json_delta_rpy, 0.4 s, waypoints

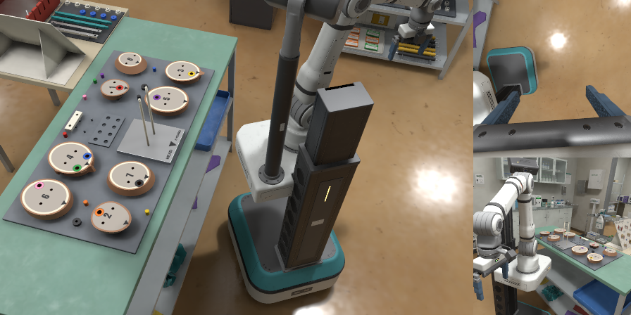R 173 -424 232, 0 0 -100, 0 -100 0, 110. Base. Camera -908 542 1293, 58 -18 -79, -27 -96 3

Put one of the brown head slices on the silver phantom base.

{"arm": {"position": {"x": 0.6, "y": 0.8, "z": 0.0}}, "base": {"forward": 0.2, "left": 1.1, "turn_left": 10.1}}
